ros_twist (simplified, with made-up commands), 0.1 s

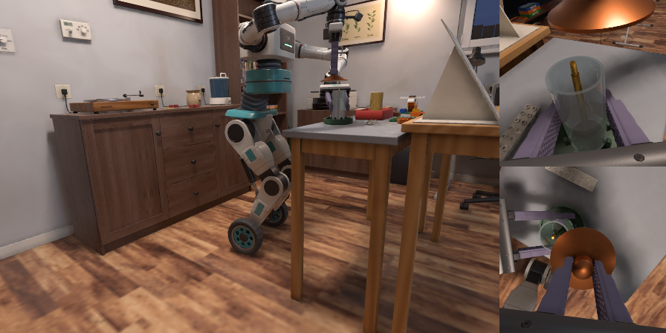R 437 -262 951, 0 -1 -100, 23 -97 1, 29. L 456 -221 810, 34 -82 -47, -92 -38 0, 55. Base. Camera 700 -1481 872, -46 85 -24, 88 47 -3

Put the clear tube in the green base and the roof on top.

right_twist: {linear: {x: 0.025, y: 0.176, z: -0.012}, angular: {x: -0.01, y: -0.01, z: 0.37}}
right_gripper: {position: 0.020}
left_twist: {linear: {x: 0.000, y: 0.000, z: 0.000}, angular: {x: 0.00, y: 0.00, z: 0.00}}
left_gripper: {position: 0.050}
cmd_vel: {linear: {x: 0.000, y: 0.000}, angular: {z: 0.00}}
